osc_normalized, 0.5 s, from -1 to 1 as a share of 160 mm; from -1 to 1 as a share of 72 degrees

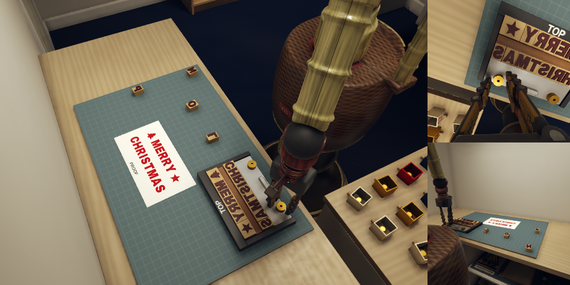R 449 291 52, 0 0 -100, 32 -95 0, 34. Base. Camera 821 562 887, -31 -51 -80, -86 52 0

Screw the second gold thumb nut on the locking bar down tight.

[-0.002, 0.003, -0.001, -0.001, 0.001, 0.004, 0.70, 0.000, 0.000, 0.000]
